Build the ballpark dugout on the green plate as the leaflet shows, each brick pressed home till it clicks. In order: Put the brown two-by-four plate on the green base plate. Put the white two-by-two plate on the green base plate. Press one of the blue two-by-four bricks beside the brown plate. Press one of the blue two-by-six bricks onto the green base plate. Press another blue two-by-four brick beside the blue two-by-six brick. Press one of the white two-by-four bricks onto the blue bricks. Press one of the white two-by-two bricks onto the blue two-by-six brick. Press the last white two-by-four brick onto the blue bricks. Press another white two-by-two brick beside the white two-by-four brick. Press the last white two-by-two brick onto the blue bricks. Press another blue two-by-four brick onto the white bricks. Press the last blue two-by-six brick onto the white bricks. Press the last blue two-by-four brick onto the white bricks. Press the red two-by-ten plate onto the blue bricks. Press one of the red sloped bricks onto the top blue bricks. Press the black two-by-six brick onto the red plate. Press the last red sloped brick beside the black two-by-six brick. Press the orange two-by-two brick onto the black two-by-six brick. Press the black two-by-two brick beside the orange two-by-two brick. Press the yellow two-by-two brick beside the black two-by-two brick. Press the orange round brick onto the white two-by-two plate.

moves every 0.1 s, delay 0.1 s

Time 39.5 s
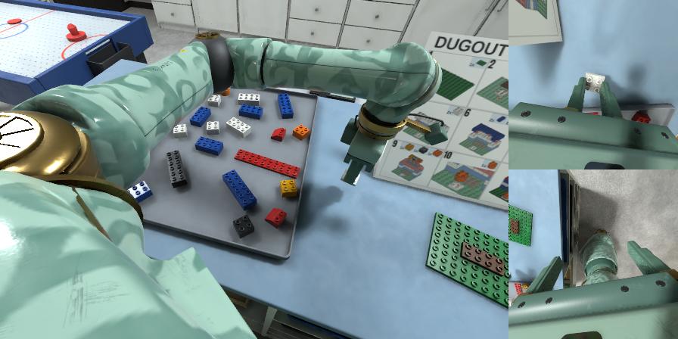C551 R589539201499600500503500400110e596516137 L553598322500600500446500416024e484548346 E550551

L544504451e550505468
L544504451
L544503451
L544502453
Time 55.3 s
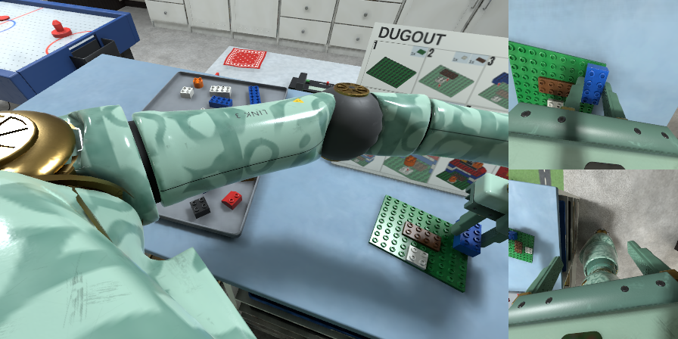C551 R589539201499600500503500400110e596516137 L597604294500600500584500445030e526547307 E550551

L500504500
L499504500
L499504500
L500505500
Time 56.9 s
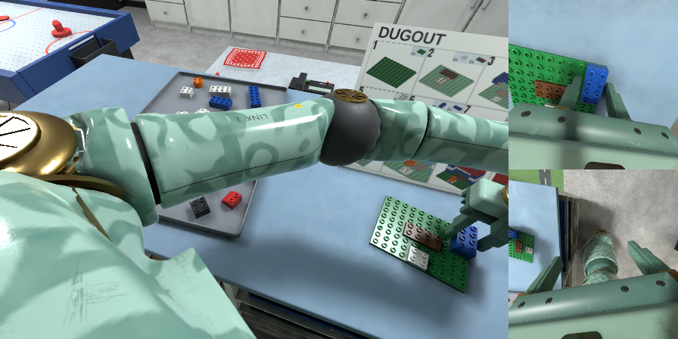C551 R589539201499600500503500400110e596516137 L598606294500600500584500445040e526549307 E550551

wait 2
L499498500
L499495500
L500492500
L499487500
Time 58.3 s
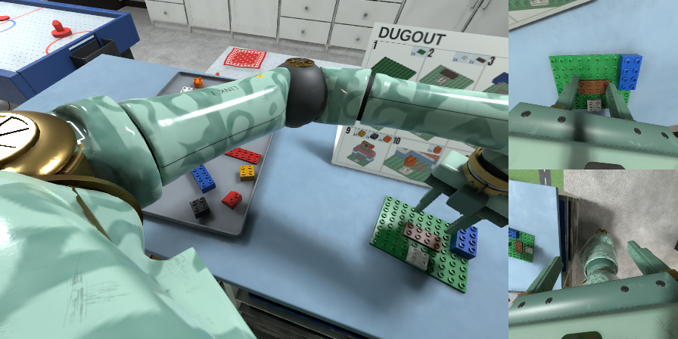C551 R589539201499600500503500400110e596516137 L580600302501600501563500423046e512549328 E550551

L443497535499530502500e446509534
L445497538500530502500e445510528
L446497540500530501500e444507523
L448498543500531502500e444506518
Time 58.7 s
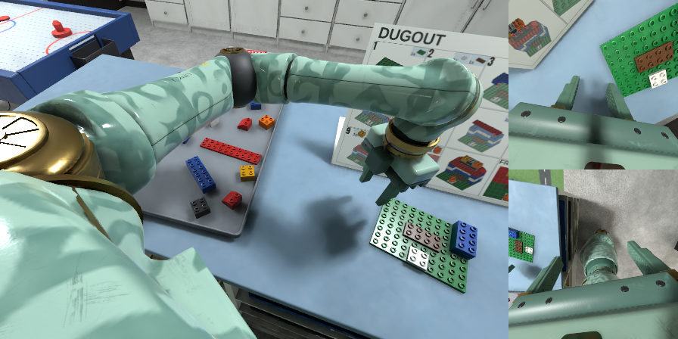C551 R589539201499600500503500400110e596516137 L556598318501600500523500403046e488553344 E550551

L451498546501531502500e446505512
L454499548501530501500e448505507
L456500550500530501500
L458502552500530501500
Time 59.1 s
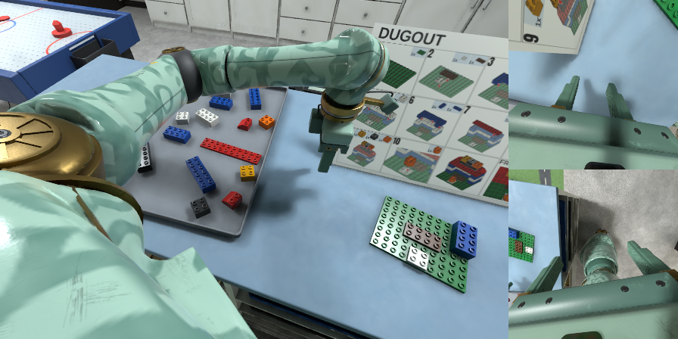C551 R589539202499600500503500400110e596516137 L535597338501600500476500403046e464555350 E550551

L461502555501530501500
L464503557501530501500
L467503557501530501500
L470503559501530501500e491507497
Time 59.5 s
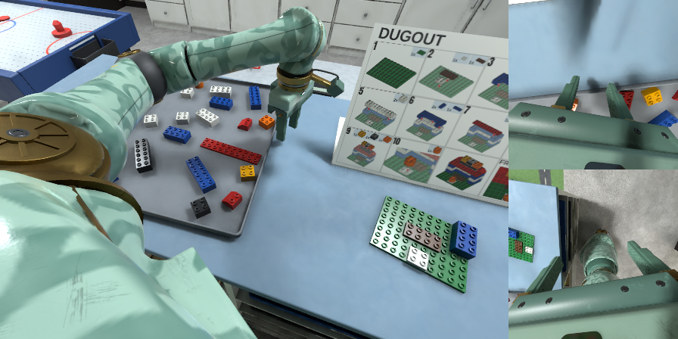C551 R589539202499600500503500400110e596516137 L518598361500600499435500424046e447556349 E550551

L473503560501529500500
L477504561501529500500
L480503559502528500500
L484502550502524500500
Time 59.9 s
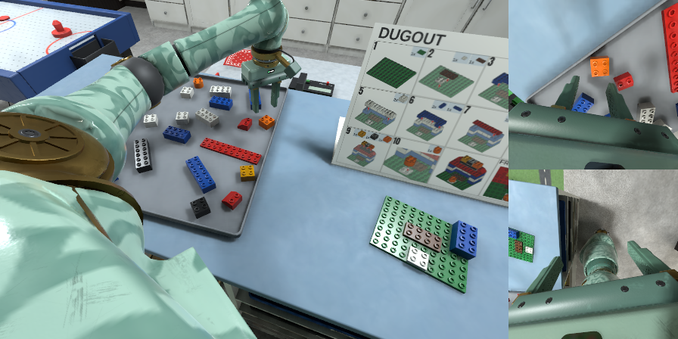C551 R589539201499600500503500400110e596516137 L506600388500600499408500460046e447559348 E550551

L488501540502519501500
L493500527501513501500
L497500516501507500500
L499500508502503500500
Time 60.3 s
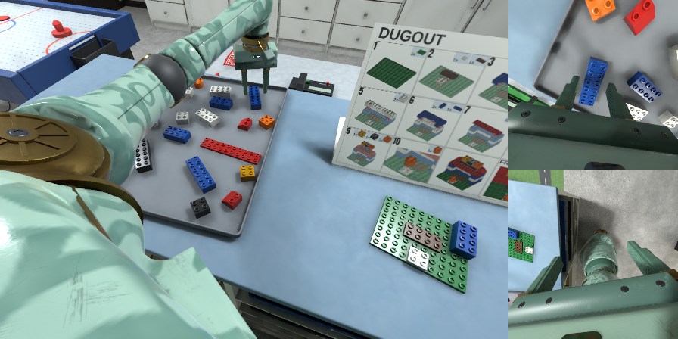C551 R589539201499600500503500400110e596516137 L500600406500600498401500489046e458557349 E550551

hold
hold
hold
hold
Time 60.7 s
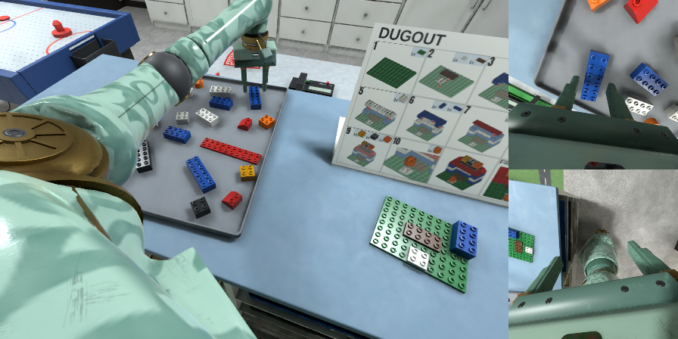C551 R589539201499600500503500400110e596516137 L500601408500600500400500492046e459557350 E550551

hold
hold
L500499499
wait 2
L499501500
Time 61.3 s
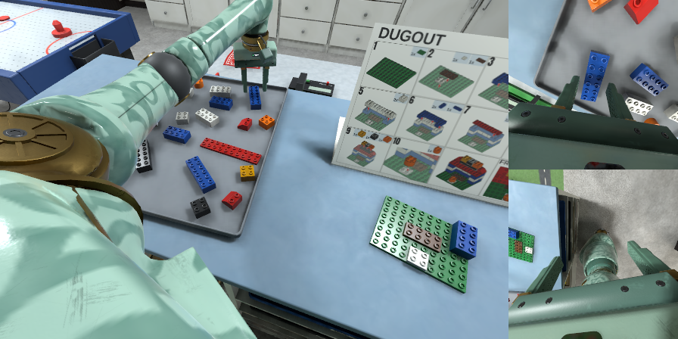C551 R589539201499600500503500400110e596516137 L500601408500600500400500492046e459557350 E550551

L499503500
L500509499
L500514499
L500513500
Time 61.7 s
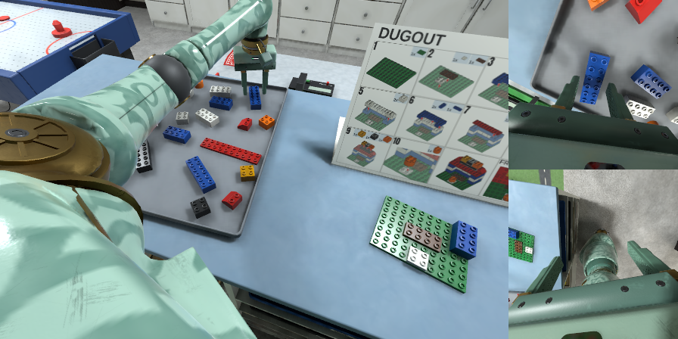C551 R589539201499600500503500400110e596516137 L500604408500600500400500492046e459558349 E550551

L500509500
hold
L500501500500500500460
L499500500500500500460
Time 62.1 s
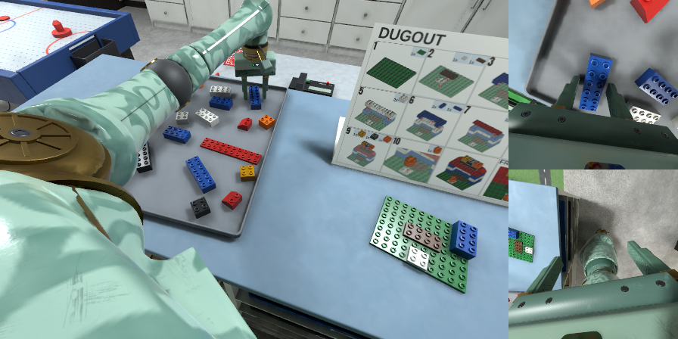C551 R589539201499600500503500400110e596516137 L500607408500600500400500492046e459560349 E550551

L500500500500500500465
hold
hold
hold
L499498499
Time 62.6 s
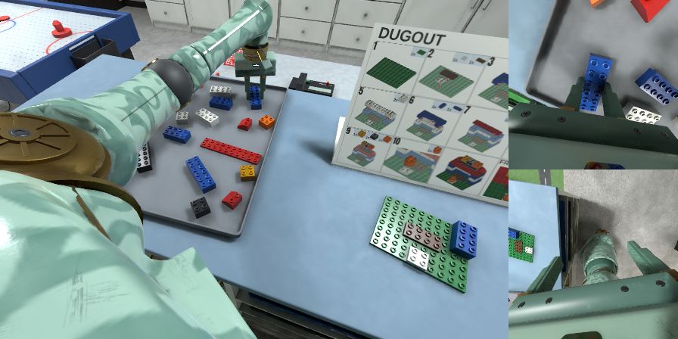C551 R589539201499600500503500400110e596516137 L500607408500600500400500492030e459560349 E550551

L499492499
L500486497
L502481489500498500500
L504480479500496500500
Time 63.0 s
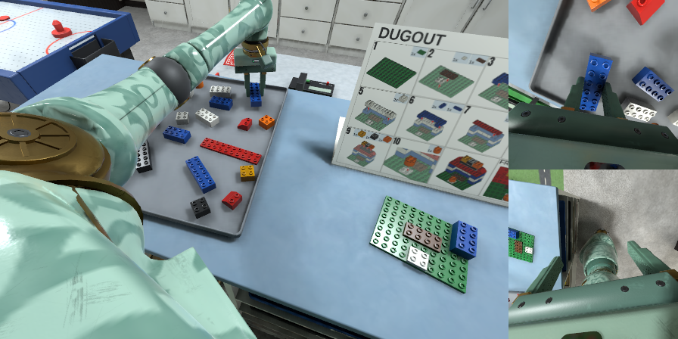C551 R589539201499600500503500400110e596516137 L501603407500600500400500491030e458559349 E550551

L507486467499494500500
L511493456499492500500
L516497446499490500500
L519497439498488500500
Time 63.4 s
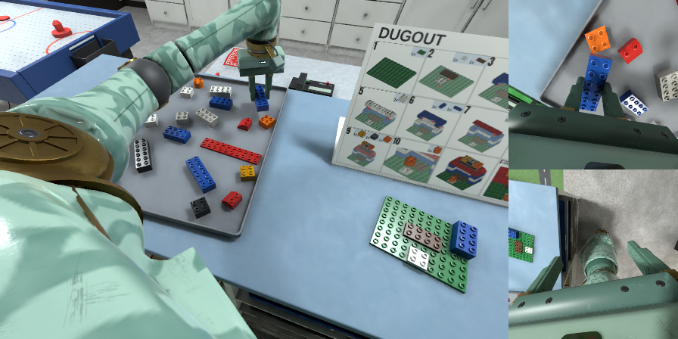C551 R589539201499600500503500400110e596516137 L505598391500600502402500481030e449559349 E550551

L523496437498488500500
L526496438498488500500
L530497440498487499500
L533497442499487499500
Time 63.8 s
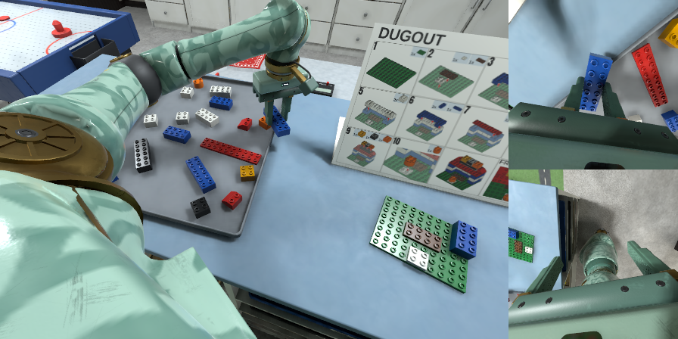C551 R589539201499600500503500400110e596516137 L515596364500600501407500463030e445557349 E550551

L537498444499488500500
L540499446499488500500e543502500
L544500449499488500500e549503497
L546501453499488499500e552500493
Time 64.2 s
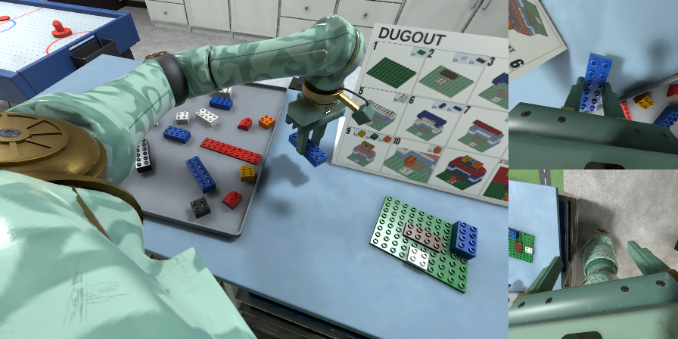C551 R589539201499600500503500400110e596516137 L532596340499600501416500446030e459557350 E550551

L549502456499488499500e555499489
L552503459500488499500e557500483
L555503462500488499500e557500477
L557502466500488499500e555499472
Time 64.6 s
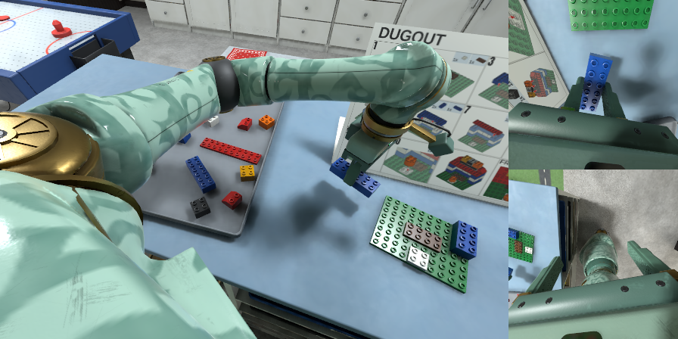C551 R589539201499600500503500400110e596516137 L554597321499600500427499431030e484557345 E550551

L556503470500488499500e552499467
L553503475500489499500
L545501481500491498500
L534500487500493498500
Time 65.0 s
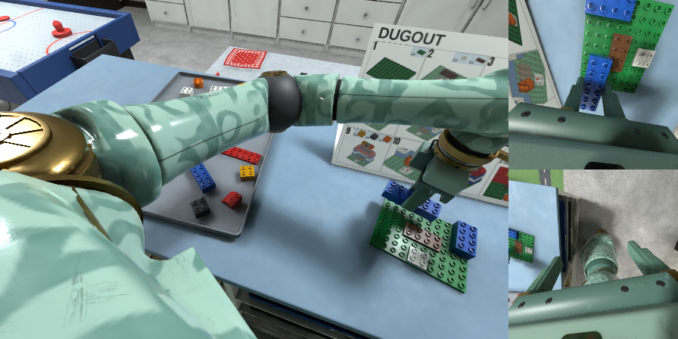C551 R589539202499600500503500400110e596516137 L578599309498600500440499420030e508555330 E550551

L521500493500496498500
L511501497500498499500
L505501499
hold
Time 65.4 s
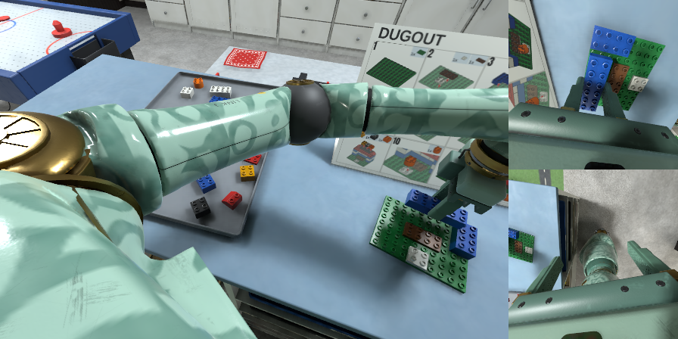C551 R589539201499600500503500400110e596516137 L586599306499600499445499416030e516554322 E550551

hold
hold
hold
L499503500
L499507500501500499500
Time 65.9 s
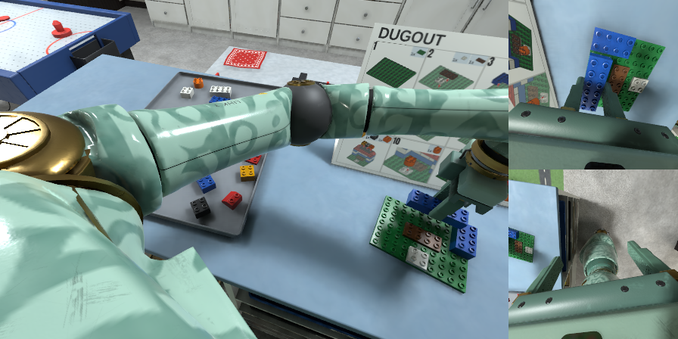C551 R589539202499600500503500400110e596516137 L586599306500600500445499416030e516554321 E550551

L500510500
L500511500
L500510499
L500507499
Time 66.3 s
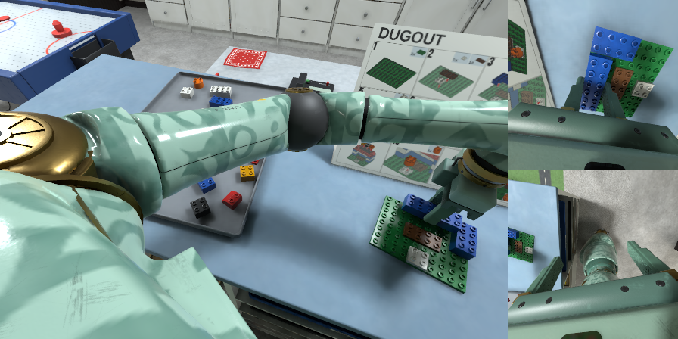C551 R589539201499600500503500400110e596516137 L586604306500600500445501416030e516557321 E550551

L500505499
L500505500
L500507500
L500510500
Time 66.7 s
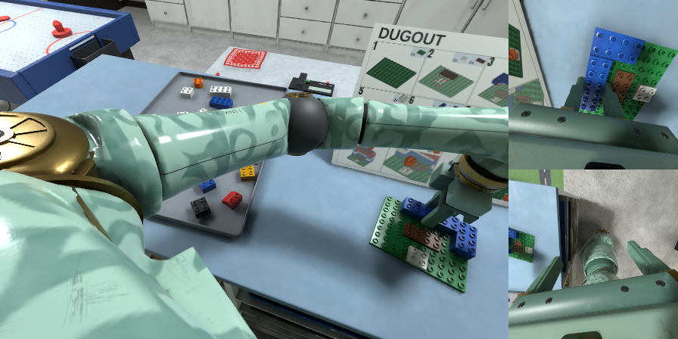C551 R589539202499600500503500400110e596516137 L587606306500600501445501416030e516558320 E550551

L500514500
L500517500
hold
L499515500
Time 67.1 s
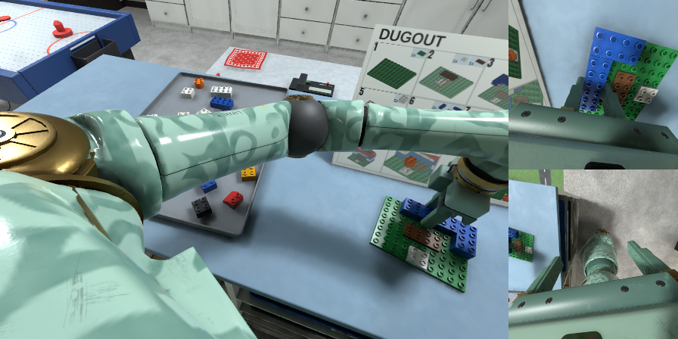C551 R589539202499600500503500400110e596516138 L587607306501600501445501416030e517559320 E550551

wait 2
L500507500
L500500499499500501510
L500499499
hold
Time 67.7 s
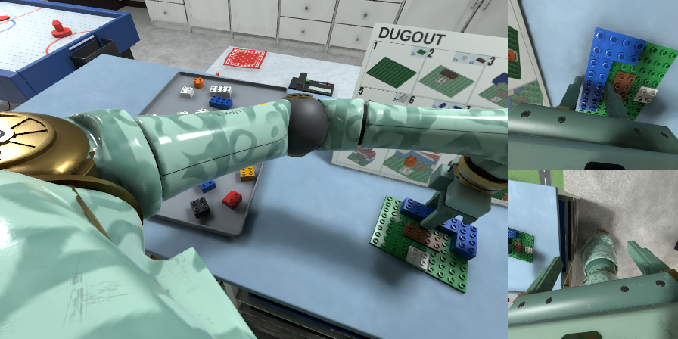C551 R589539201499600500503500400110e595516137 L587607305500600500445500416040e516558320 E550551

hold
hold
hold
L500498500
L500492500
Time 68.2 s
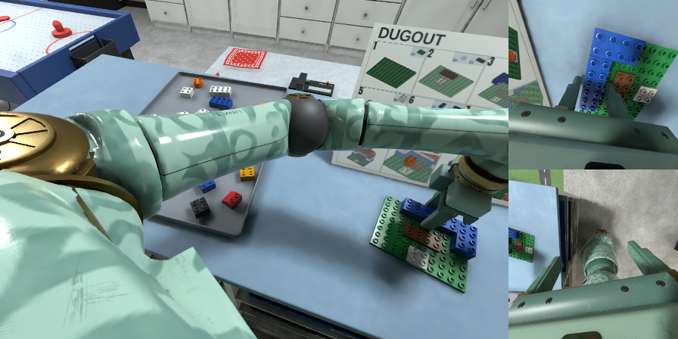C551 R589539201499600500503500400110e596516137 L587607305500600500445500416040e516558320 E550551

L498487500
L493486502500501500500
L487488505500503500500
L476493511500507500500
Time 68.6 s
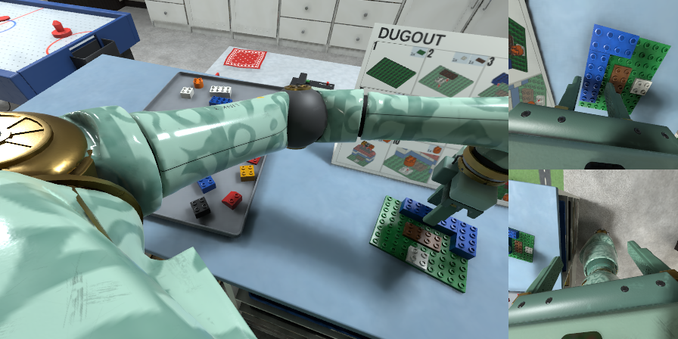C551 R589539201499600500503500400110e596516137 L585602306500600500444500417040e515556322 E550551

L465497516500510500538
L453498522500512501500
L445498526500515501500e452508534
L442497530500516501500e447508530
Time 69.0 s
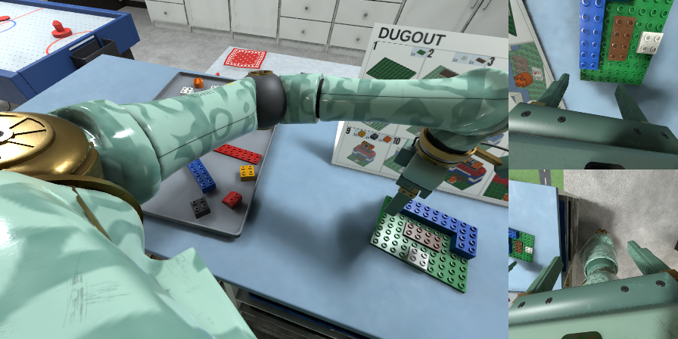C551 R589539201499600500503500400110e596516137 L568600314501600500431501427078e502557334 E550551

L442496532500516501500
L443496534500517501500
L443497536500517501500
L445498538500516502500
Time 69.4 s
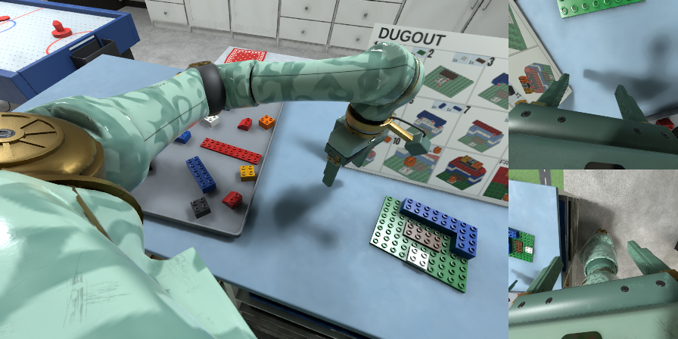C551 R589539201499600500503500400110e596516137 L543598329501600501415501447078e477559346 E550551

L446498539500516502500e444501505
L447499541500517501500
L448501543500517501500
L450502545500516501500
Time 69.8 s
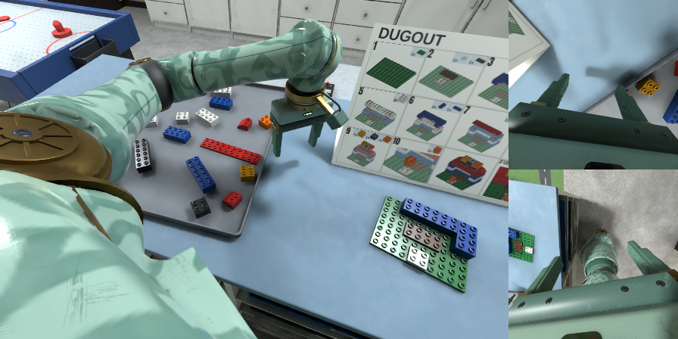C551 R589539202499600500503500400110e596516137 L520598346501600500405501470078e452559349 E550551

L452502546500516501500
L454502548501517501500
L456503548501517501500
L457503550501516500500e479497493
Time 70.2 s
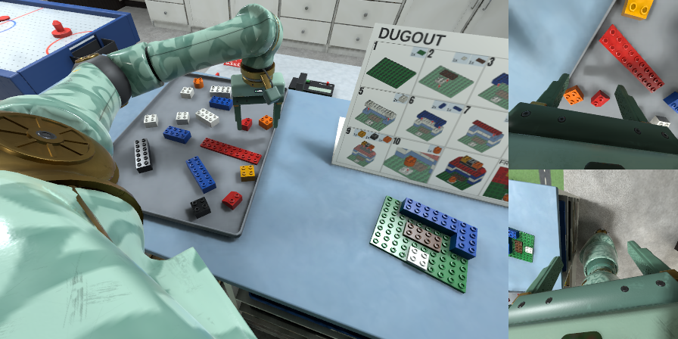C551 R589539202499600500503500400110e596516137 L499599367500600500400500495078e432556346 E550551

L459503551500516500500
L463503550500515501500
L467502547501514501500
L475502538501512500500
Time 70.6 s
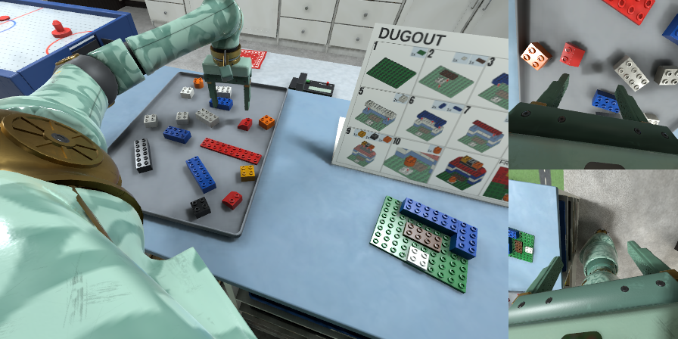C551 R589539201499600500503500400110e596516137 L482600389500600499402500519078e427555344 E550551

L482501528501508500500
L489500518502505500500
L496500509
L499500503501501501500
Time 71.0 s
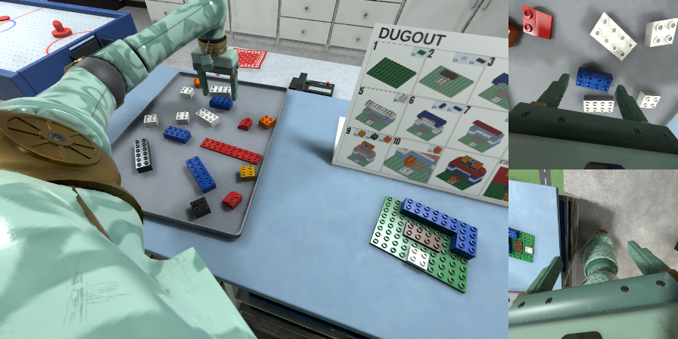C551 R589539202499600500503500400110e596516137 L475601400501600500405501530078e429557345 E550551

hold
L500499500500500500500
hold
hold
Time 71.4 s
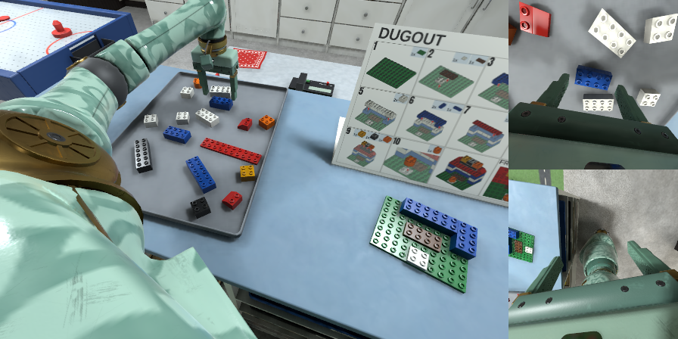C551 R589539202499600500503500400110e596516137 L475601401500600500405500530078e430557345 E550551

L500501499
L500503499
L500509500
L500514500
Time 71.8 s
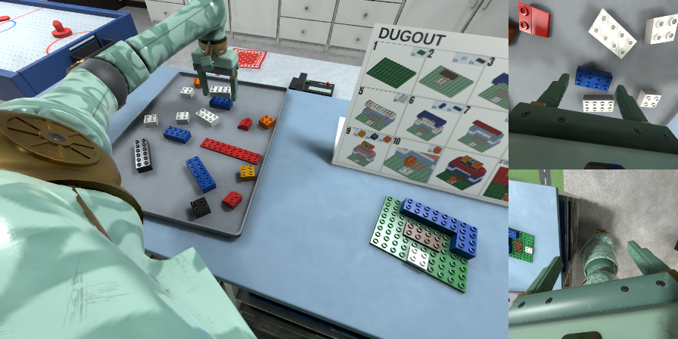C551 R589539202499600500503500400110e596516137 L475602401500600500405500530078e430557345 E550551

L500513499
L500509500
L500504500
L500502499500500500460
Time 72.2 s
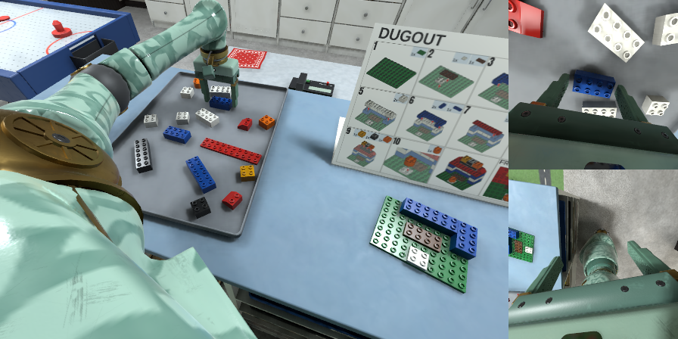C551 R589539202499600500503500400110e596516137 L475607401500600500405500531078e430560344 E550551

L499500499500500500460
L499499500500500500460
L500499500500500500490
L500500500500500500490
L500500500501500500490
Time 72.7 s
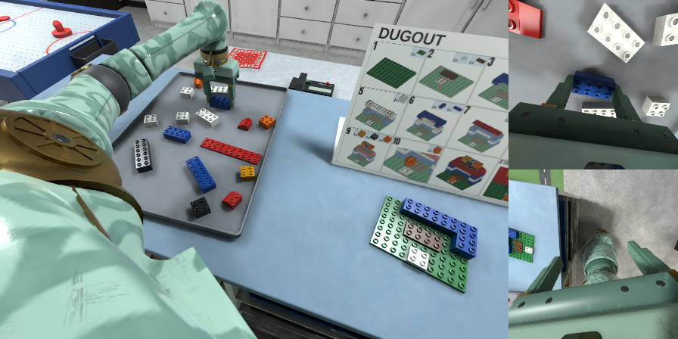C551 R589539202499600500503500400110e596516137 L475607401500600500405500531062e430560344 E550551

L500499499
L500496498500499500500
L502493496
L509488489500496500500
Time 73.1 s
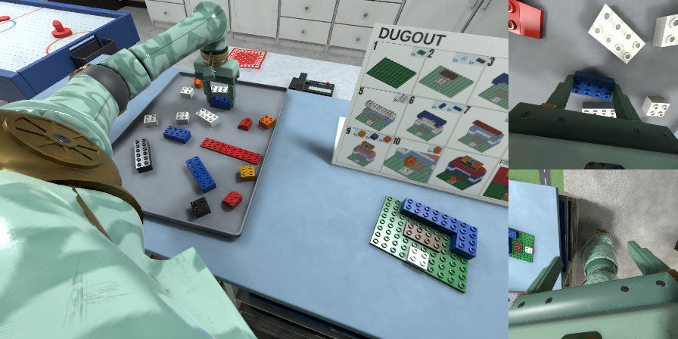C551 R589539202499600500503500400110e596516137 L475607400500600500405500530062e430560344 E550551

L516484480500493500500
L523483469499489500500
L530485460499486499500
L537488454499484500500
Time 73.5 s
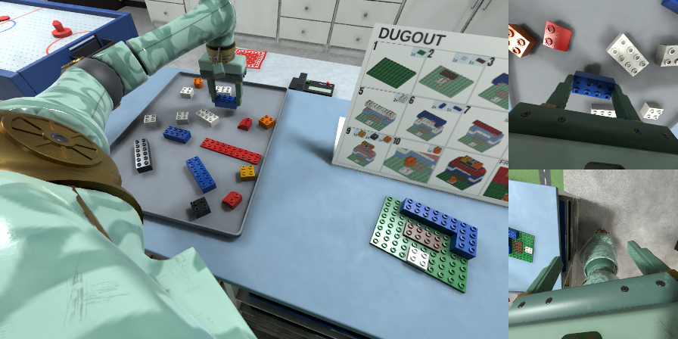C551 R589539202499600500503500400110e596516137 L482601392500600501402500520062e428556344 E550551

L542492451499482500500
L544495450499481499500
L545495450499481499500
L546496451499481499500
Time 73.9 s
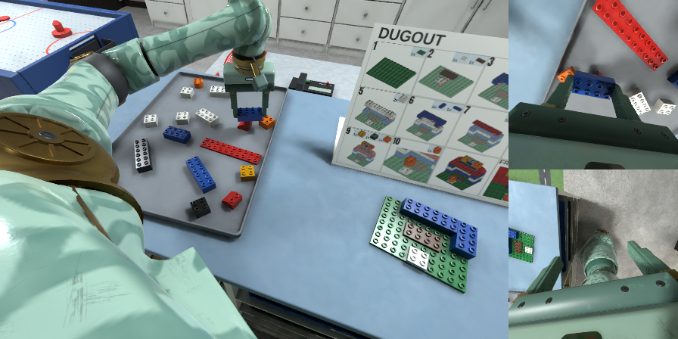C551 R589539202499600500503500400110e596516137 L499597371500600501400500493062e432556346 E550551

L547497452499482499500
L548499454499482500500
L549500455499481500500e550505503
L550501456499481499500
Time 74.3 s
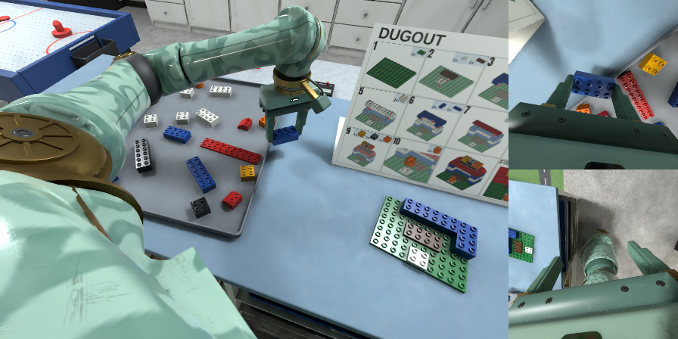C551 R589539202499600500503500400110e596516137 L520596350500600500406500465062e449557349 E550551

L551502456499482499500
L551503458500482499500
L552504459500481499500e556501486
L552503461500482499500e556501481
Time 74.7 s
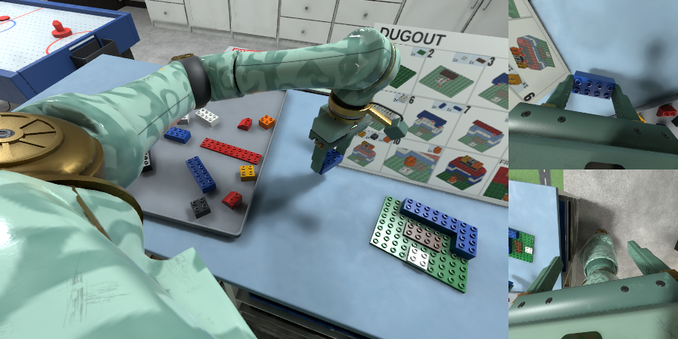C551 R589539201499600500503500400110e596516137 L542597331499600500420499440062e473557348 E550551

L550502464500483499500
L544501470500485499500
L535501476500488499500
L524501484500492498500
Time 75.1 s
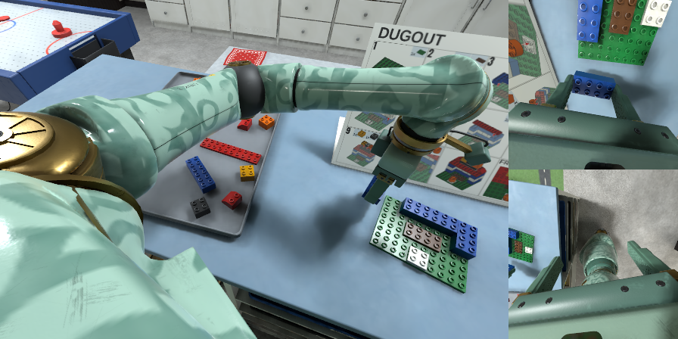C551 R589539201499600500503500400110e596516137 L563598316499600500438499421062e496556339 E550551

L514501491500495498500
L506501497
hold
hold
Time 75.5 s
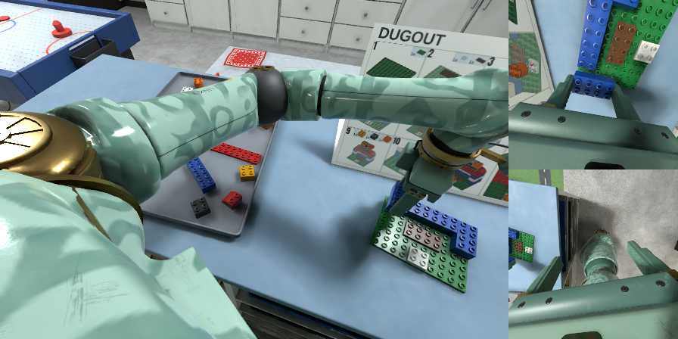C551 R589539201499600500503500400110e596516137 L571599311500600501445501416062e503555334 E550551

hold
L499503500
L499507500499500501500
L499510500
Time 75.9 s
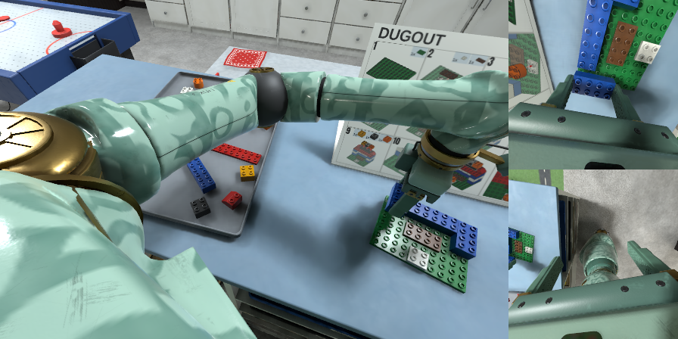C551 R589539201499600500503500400110e596516137 L571600311500600500445500416062e503556334 E550551

L500511500
L500510499
L501508499
L501505499
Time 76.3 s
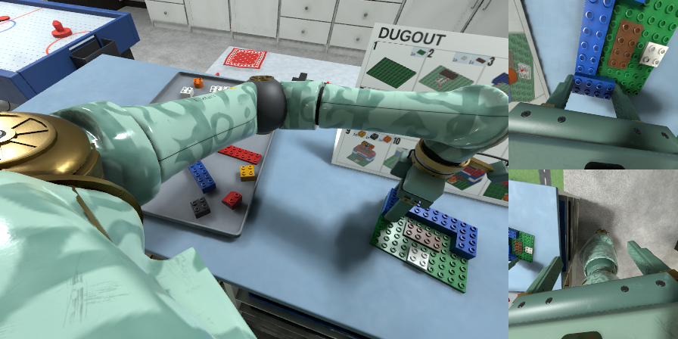C551 R589539201499600500503500400110e596516137 L571605311499600499445499416062e503559333 E550551

L500504500e499507498
L499506500
L499508500
L499511500500500500500
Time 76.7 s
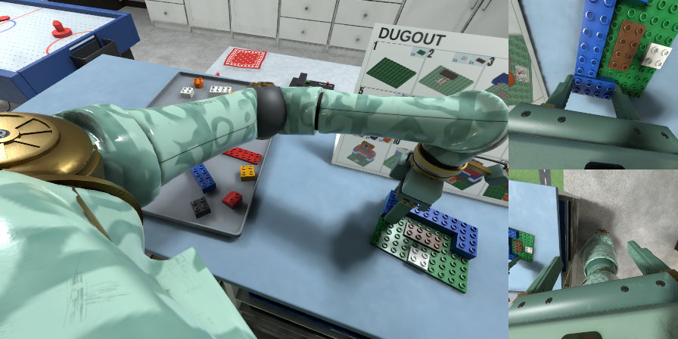C551 R589539202499600500503500400110e596516137 L571606311500600500445500416062e503561332 E550551

L499513500
L499512500
hold
hold
L500505500500500500500
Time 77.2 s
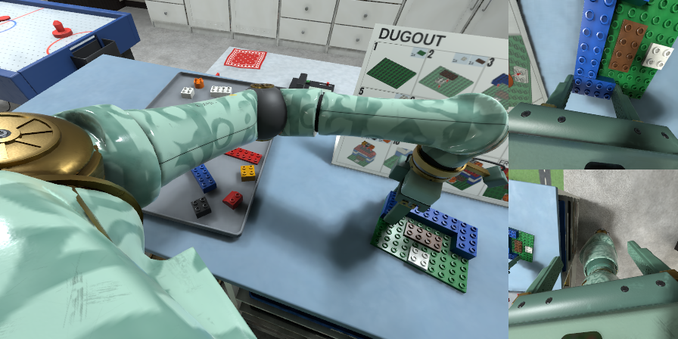C551 R589539202499600500503500400110e596516138 L572607311500600500445500417062e503562332 E550551

L500500500500500500510
L500499500
hold
L500498499
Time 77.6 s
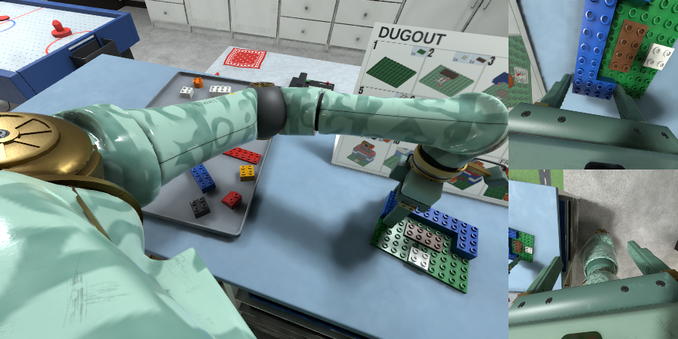C551 R589539201499600500503500400110e595516137 L571607311500600500445500417072e503561332 E550551

hold
hold
L499498500
L499495500
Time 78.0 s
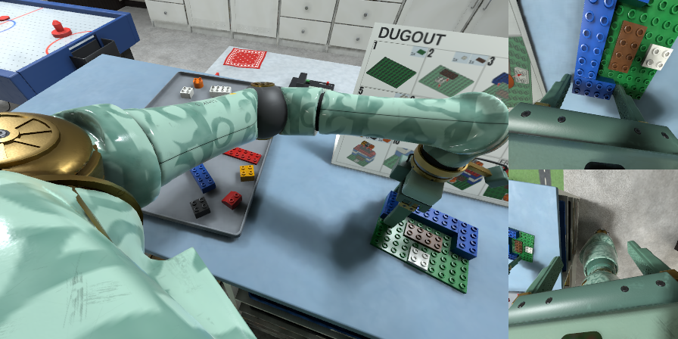C551 R589539201499600500503500400110e596516137 L571607311500600500445500417072e503561332 E550551

L499492500
L499488500
L498486501
L491489504
